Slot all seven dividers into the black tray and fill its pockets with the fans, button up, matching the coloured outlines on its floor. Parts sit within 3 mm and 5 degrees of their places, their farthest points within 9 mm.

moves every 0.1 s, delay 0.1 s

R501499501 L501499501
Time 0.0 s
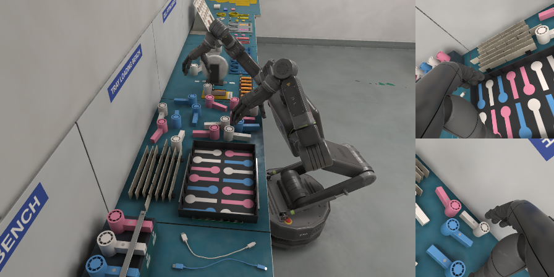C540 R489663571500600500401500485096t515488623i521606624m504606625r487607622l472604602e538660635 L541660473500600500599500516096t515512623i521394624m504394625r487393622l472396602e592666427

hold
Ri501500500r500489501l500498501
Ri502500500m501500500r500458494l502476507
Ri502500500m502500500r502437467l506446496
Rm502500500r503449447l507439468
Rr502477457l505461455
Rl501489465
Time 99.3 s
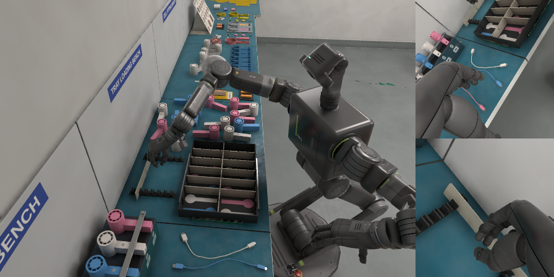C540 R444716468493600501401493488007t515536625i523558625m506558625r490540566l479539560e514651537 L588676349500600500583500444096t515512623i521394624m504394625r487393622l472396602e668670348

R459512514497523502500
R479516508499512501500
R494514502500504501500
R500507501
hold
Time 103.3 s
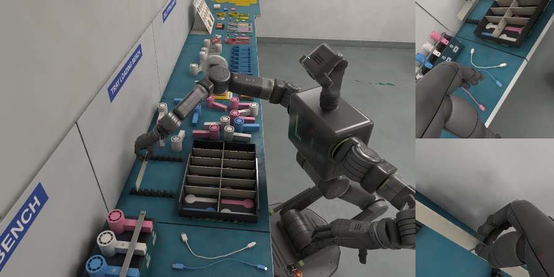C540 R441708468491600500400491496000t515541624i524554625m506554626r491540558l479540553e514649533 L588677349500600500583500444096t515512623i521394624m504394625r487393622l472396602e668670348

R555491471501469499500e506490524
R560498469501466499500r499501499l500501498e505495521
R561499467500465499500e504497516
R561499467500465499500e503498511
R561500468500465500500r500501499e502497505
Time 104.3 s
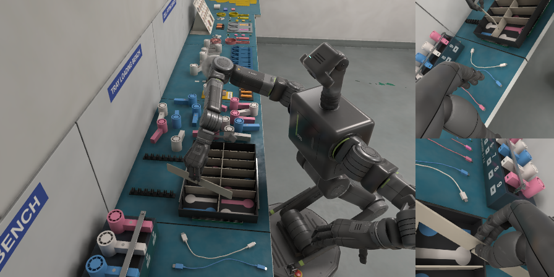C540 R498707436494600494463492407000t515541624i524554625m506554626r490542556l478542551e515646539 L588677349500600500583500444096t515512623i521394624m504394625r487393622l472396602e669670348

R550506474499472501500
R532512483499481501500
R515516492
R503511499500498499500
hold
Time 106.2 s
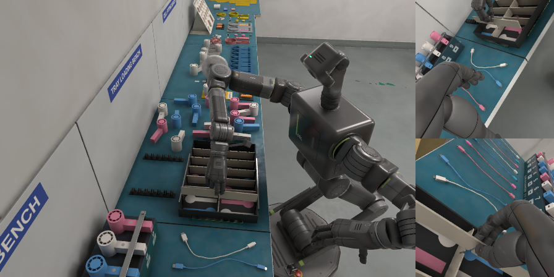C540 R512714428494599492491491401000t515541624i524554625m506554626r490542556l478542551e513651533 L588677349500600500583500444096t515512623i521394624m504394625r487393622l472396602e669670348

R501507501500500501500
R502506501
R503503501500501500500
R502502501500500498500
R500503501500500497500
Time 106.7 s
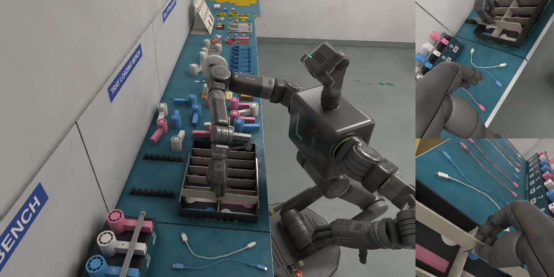C540 R513717428494599492491491401000t515541624i524554625m507554626r490543556l478542551e513652533 L588677349500600500583500444096t515512623i521394624m504394625r487393622l472396602e669670348

R499504501499500496500
R499503501499500496500
hold
hold
hold
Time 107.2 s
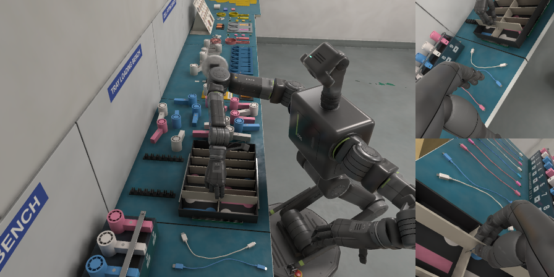C540 R513719428499600491491491401000t515541624i524554625m507554625r490543556l478542551e513654533 L588677349500600500583500444096t515512623i521394624m504394625r487393622l472396602e669670348

R499501501500500499500
R498504501500500498500
R498510501
R499515502e498505496
R500512502
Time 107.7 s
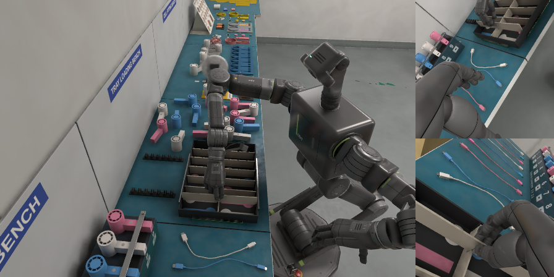C540 R512721428501600491490491401000t515541624i524554625m507554625r490543556l478542551e512656533 L588677349500600500583500444096t515512623i521394624m504394625r487393622l472396602e669670348

R500507502501500500500
R500502501
hold
hold
R500500501t501507498i499497499m499496499
R499499501t500499500i500499500m500499500
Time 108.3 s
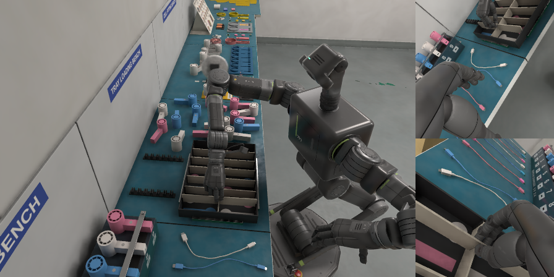C540 R512723428501600492490492401000t515541624i524554625m507554626r490543556l478542551e512656532 L588677349500600500583500444096t515512623i521394624m504394625r487393622l472396602e668671347

R499497501i500501500m500501500
R500495501t500499500i500502500m500502500
R500488501t500499500i500503500m500503500
R500483502t500498500i500503500
R502486505507500500500t500494499i500505500m500505499r500499502l500499503
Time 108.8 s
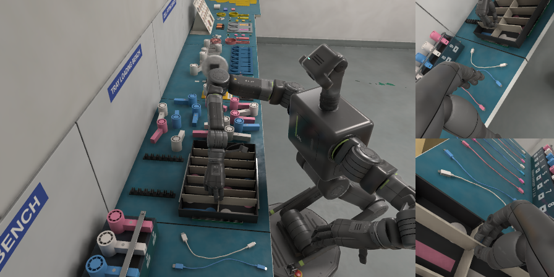C540 R512720428501600492490492401004t515538625i524557625m507556626r490543556l478542551e512655533 L588677349500600500583500444096t515512623i521394624m504394625r487393622l472396602e668671347

R503494508514500501500t500495499i500503500r500498506
R503500506512500501500t500497500r500499505l501498506
R501504503m499501500r500499503l500499503
R500508502r500500502
R500512502r500500502l500500502e500502496
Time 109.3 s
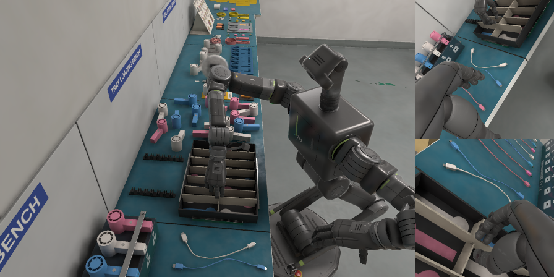C540 R513719431500600506490506401012t515533625i524560625m506561625r490541562l478540556e513651529 L588677349500600500583500444096t515512623i521394624m504394625r487393622l472396602e668671347

R500515502r500500502e499505496
R500516501i500502501r500500502e499506496
R500518502r500500502l501500502
R500514502
Ri500503501r500499501
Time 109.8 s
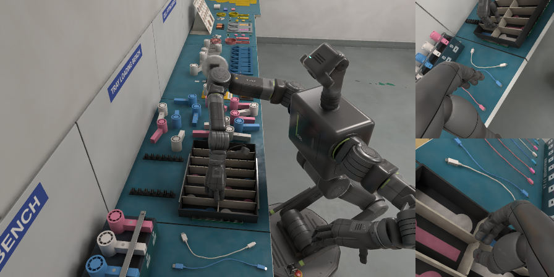C540 R513724430500600505490504401011t515533625i523558625m506560625r490541565l479539559e512653528 L588676349500600500583500444096t515512623i521394624m504394625r487393622l472396602e669670348

R500510504i500505501r500499501
hold
Ri501506502m501501501
Ri501506502
R500505503t501493500i501513502m501507502
R500498503t500486499i501521501m500515501
R498484505t500481499i501525500m500521500
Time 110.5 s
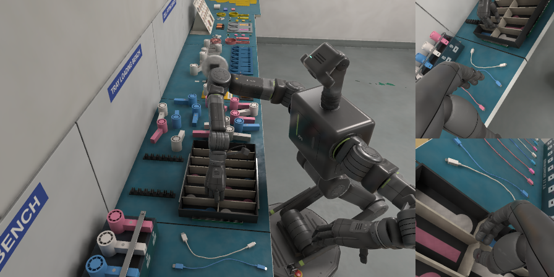C540 R513724431500600505490505401018t515530625i524563625m507562625r490540566l479539559e513653528 L588677349500600500583500444096t515512623i521394624m504394625r487393622l472396602e669670348

R496466507t500482500i500518499m499526500
R489462520500499500500t500486501m500515500
R479475540499498500500i500503500m500505500e506496539
R470490555499498499500t500497500e508507551
R466497561499498499500e511511553
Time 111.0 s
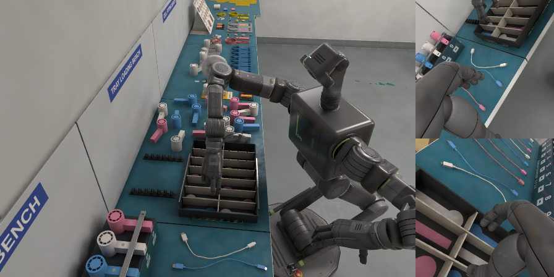C540 R505712445500600505492505400064t515508625i524586625m507587625r490540566l479539559e515650543 L588677349500600500583501444096t515512623i521394624m504394625r487393622l472396602e668670348

R466499560499498500500e513515548
R466500561499497500500e515515544
R466500561499497500500e516514539
R466499561499497500500e517512535
R466500561e515511528
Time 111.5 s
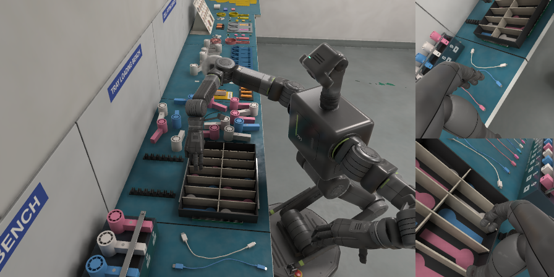C540 R489712472500600503496503400063t515508624i524586625m507586625r490540566l479539559e523657565 L588676349500600500583501444096t515512623i521394624m504394625r487393622l472396602e668670348

R465499561499498500500e515510525
R465500561499497500500e512508518
R465500560499497500500
R467501558499497500500
R470507554
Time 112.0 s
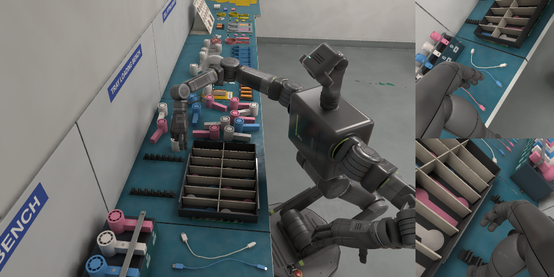C540 R471711503500600500500500400063t515508624i524586625m507586625r490540566l479539559e528662574 L588676349500600500583500444096t515512623i521394624m504394625r487393622l472396602e669670348

R477510541500498501500
R487515524
R495513508
R499508502
hold
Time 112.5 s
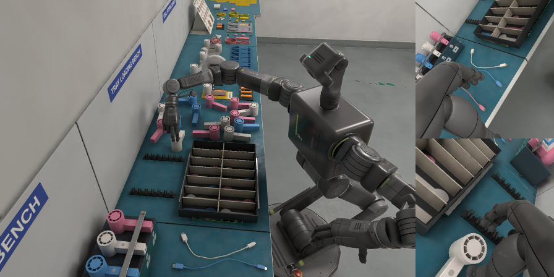C540 R463717517500600500502500400063t515508624i524586625m507586625r490540566l479539559e528666574 L588676349500600500583500444096t515512623i521394624m504394625r487393622l472396602e669670348

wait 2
R500499500
R500500500t500503500i500496500m500497500
R500507500t500505500i500494500m500495500
R501514499m500495500e500502500
R501516500t500504500i500495500m500495500
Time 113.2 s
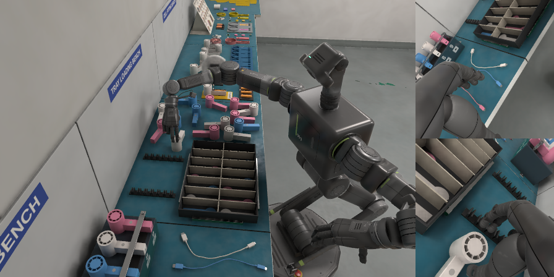C540 R463719517500600500502500400056t515511624i524581625m506583625r490540566l479539559e528666574 L588676349500600500583500444096t515512623i521394624m504394625r487393622l472396602e669670348

R500512500t500504500i500495500m500495500
Rt500504500i500495500m500495500
R501502500t500504500i500495500m500495500
Rt500499500i500496500m500495500
Rt500505499i499499500m500498499
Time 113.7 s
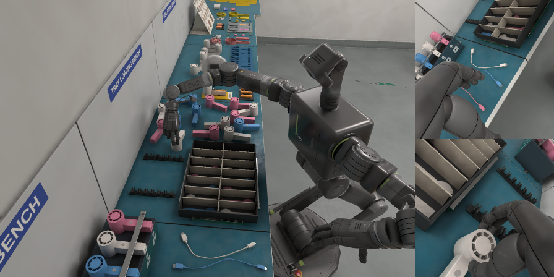C540 R463724517500600500502500400046t515515625i524575625m506576625r490540566l479539559e528667574 L588676349500600500583500444096t515512623i521394624m504394625r487393622l472396602e668670348

Rt501516497i499495499m500495498r500500498l500500498
R500498501t502527494i499491498m500491497r500500497
R500490500t502526495i499488498m499489497l501500497
R500480500t502526495i498486498m499487497r500500497
R500465500r500500497l501500498
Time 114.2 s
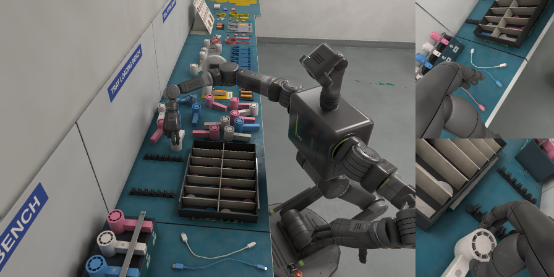C540 R463720517500600500503500400043t515518624i524575625m506576625r490540563l479539556e528666574 L588676349500600500583500444096t515512623i521394624m504394625r487393622l472396602e668670348

R501454496500503500500t502525494m500486496r500500497l500500498
R506455480500511500500r500500497l500500498e503481503
R511466461499521499500e506481505
R515482446499529499500r500501497l500501498e504482502
R517492438499534499500e499480495
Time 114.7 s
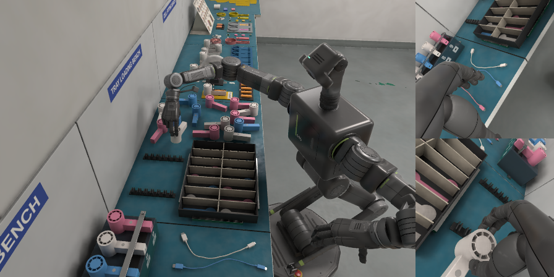C540 R466704506500600499483499401043t515517624i523575626m506575625r491540559l479540554e530658575 L588676349500600500583500444096t515512623i521394624m504394625r487393622l472396602e668670348

R517498438499533499500e494477487
R516499443498531500500t501526494m500487497r499501499l500501498
R514499446498530500500
R515499447498530499500
R515499445499530499500r500501499e479485455
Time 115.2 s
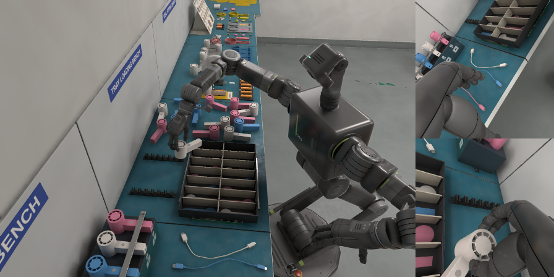C540 R474703477500600498434498425043t515517624i523575626m506575625r490541557l478541551e524646564 L588676349500600500583500444096t515512623i521394624m504394625r487393622l472396602e668670348

R516499441499533499500e476492444
R517500435498536499500e477492428
R516503437498535499500e483491421 Le500499500
R515506442498532499500e491493421
R511514461499523499500
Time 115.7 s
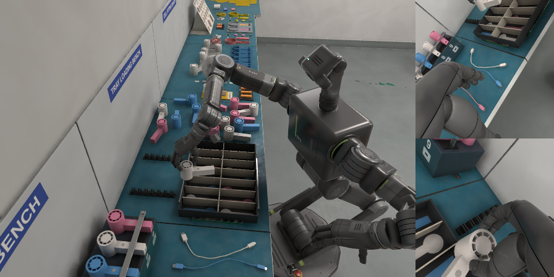C540 R483704443500600496403499478043t515517624i523575626m506575626r490542556l478541551e515642529 L588676349500600500583500444096t515512623i521394624m504394625r487393622l472396602e668670348

R506518483499512499500
R501514498
hold
R500500501
hold
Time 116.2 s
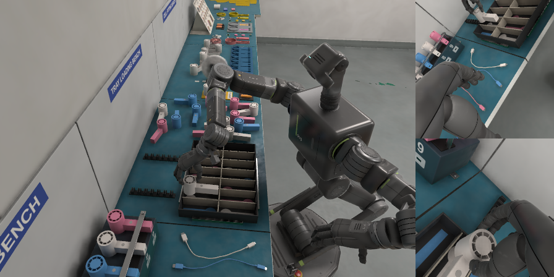C540 R484710438501600495401500488043t515517624i523575626m506575626r490542556l478541551e514645521 L588676349500600500583500444096t515512623i521394624m504394625r487393622l472396602e669670348

hold
hold
R501501501502500501500
R501504501503499502500
R501512501
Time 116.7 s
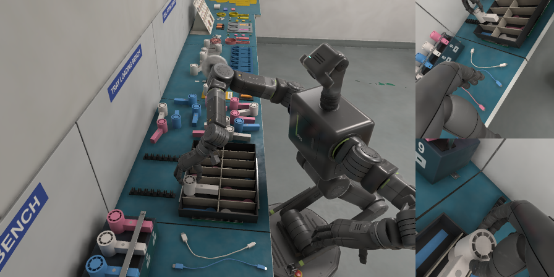C540 R484710438500600497401499488043t515517624i523575626m506575626r490542556l478541551e514645520 L588677349500600500583500444096t515512623i521394624m504394625r487393622l472396602e669670348

R501519501501500501500
R500522501
R500521501e498509495
R500515501
R501509501
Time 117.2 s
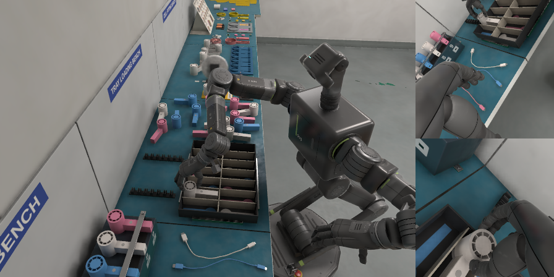C540 R484721438498600498401498488043t515517624i523575626m506575626r490542556l478541551e513649518 L588677349500600500583500444096t515512623i521394624m504394625r487393622l472396602e668670348

R500503501
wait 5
R501499501
hold
hold
R501500502t500513498i499493499m500493498
R501501502t501500500i500499500m500499500
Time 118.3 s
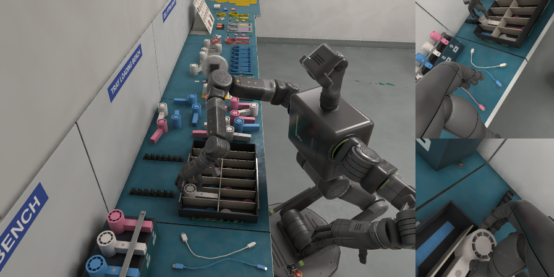C540 R484722438498600498401498488043t515517624i523575626m506575626r490542556l478541551e513650518 L588677349500600500583500444096t515512623i521394624m504394625r487393622l472396602e668670348

R501501502t500499500i500501500m500501500
R501499501t500499500i500502500m500502500
R501498501t500499500i500503500m500503500
R500495501t500498500i500503500m500503500
R499481503t500493500i500508500m500507500r500499504l500500502
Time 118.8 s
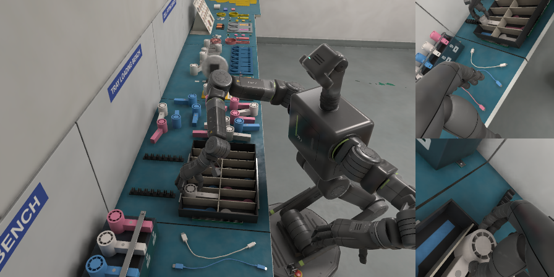C540 R484723438498600498401498488049t515514625i524577626m506578626r490542556l478541551e513650518 L588677349500600500583500444096t515512623i521394624m504394625r487393622l472396602e668670348

R497469509500499500500i500508500m500507500l500499503
R491470527500495500500r500499507l501498506e504482532
R485480546500490499500m501502500l500499504e505488551
R479490560500488500500r500500504l500500503e507498563
R477496564500487500500r500500502l500500502e511505566
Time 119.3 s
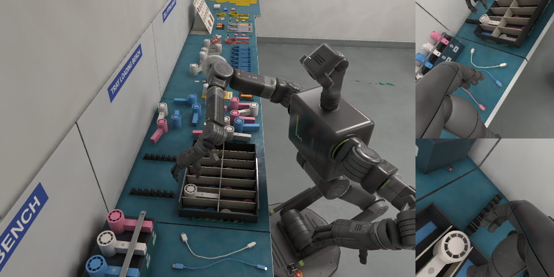C540 R480712450499600498402499479063t515508625i524586626m506585626r490541563l478540556e515645538 L588676349500600500583501444096t515512623i521394624m504394625r487393622l472396602e669670348

R477500563501487500500r500500502e515507562
R477499563501487500500l500500502e519508558
R478500563500487500500l500500501e522510554
R477498563500487500500
R476498564500487500500t500501500l501499501
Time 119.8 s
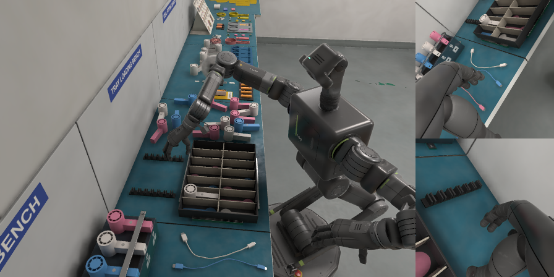C540 R467711485499600498411498455063t515507625i524586626m507585626r490541566l478540559e525649567 L588676349500600500583501444096t515512623i521394624m504394625r487393622l472396602e669670348

R476500565501487500500
R476500564501487500500
R476500564501487500500
R477499562501486500500e513511516
R477499564501486500500e508510510
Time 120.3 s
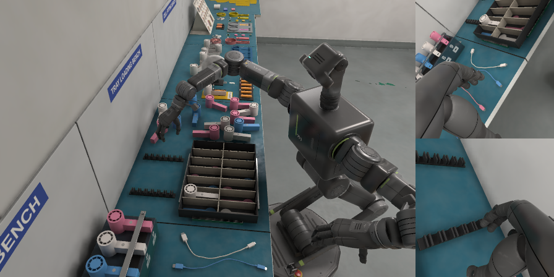C540 R456711514500600499421499438063t515508624i524586626m507585626r490541566l479539560e534657581 L588676349500600500583500444096t515512623i521394624m504394625r487393622l472396602e669670348

R477499563501486500500e502508503
R477501563500487500500
R478503558500487500500
R481509551501489500500
R488513533501493501500
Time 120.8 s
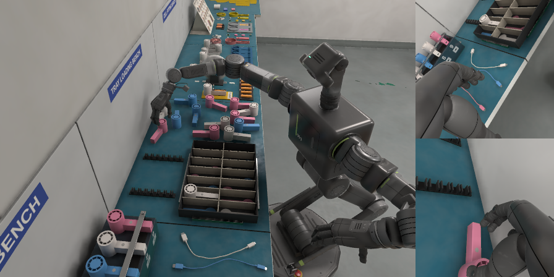C540 R444712545501600499437500422063t515508625i524586626m507585626r490541566l479539560e532662578 L588676349500600500583500444096t515512623i521394624m504394625r487393622l472396602e669670348

R494515516501497501500
R499510505
R500503501
hold
hold
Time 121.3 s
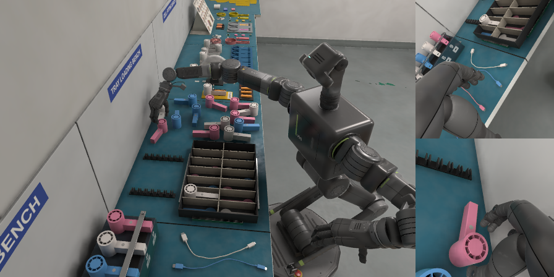C540 R442717552500600500441500419063t515508625i524586626m507585626r490541566l479539560e530664577 L588676349500600500583500444096t515512623i521394624m504394625r487393622l472396602e669670348

hold
hold
R500499500
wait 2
R500508500t500505500i500496500m500495500
R500516500500499500500
R500517500i500496500m500495500
R500511499t500504500i500496500m500494500
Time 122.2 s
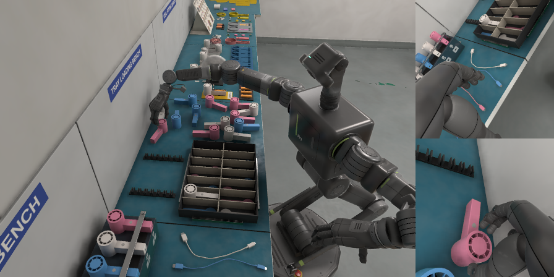C540 R442722552500600500441500419054t515512625i524582626m507581626r490541566l479539560e529667576 L588676349500600500583500444096t515512623i521394624m504394625r487393622l472396602e669670348

R501506499t500504500i500496500m500494500
Rt500504500i500495500m500494500
Rt500499500i500495500m500497500
R500500501i500494500m500499500
Ri500494500m500500499
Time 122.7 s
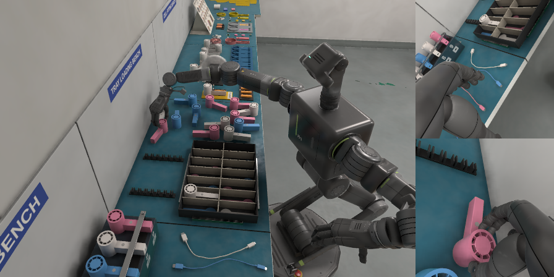C540 R442724551500600500441500419047t515513625i524575626m507575626r490541566l479539560e529667576 L588676349500600500583500444096t515512623i521394624m504394625r487393622l472396602e669670348

R500498500t500506500i500498500m500496499
R500490500t501517498i499495499m500492498r500500498l500501498e500493500
R501479500t502527495i499490498m499488497r500500497l500500497e502488502
R501463499t502527494i499487497m499487496l501500497e502483502
R504453497500502500500t502528493i499485496m499485495r500500497l501500497
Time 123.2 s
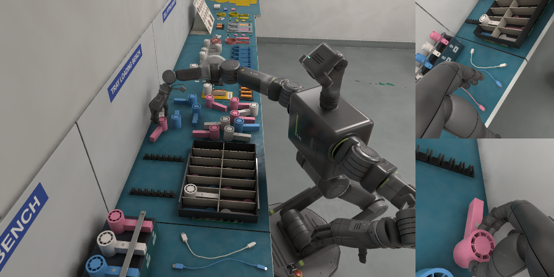C540 R442717551500600500442500419043t515516624i524574626m506574625r490540563l479539557e530664576 L588676349500600500583500444096t515512623i521394624m504394625r487393622l472396602e669670348

R512457487499508500500r500500497
R523469476499513500500l500500498
R532481467499517500500i498486497r500500497l500500498
R539490460499521500500
R544497453498524500500r500501497l500501498
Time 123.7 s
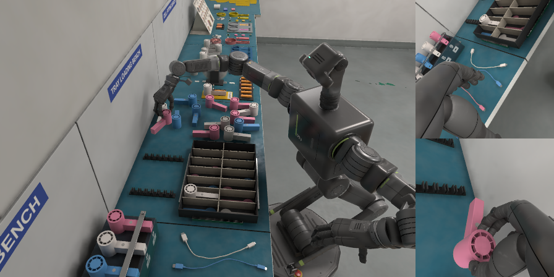C540 R456703537499600500421499438042t515516624i524573625m505573625r490540559l479539553e541658587 L588676350500600500583500444096t515512623i521394624m504394625r487393622l472396602e669670348

R546499450498525500500e517495513 Le500500501
R546499450498525500500
R547499448498527499500r499501499l500501499
R549499447498528499500
R549498447498528499500
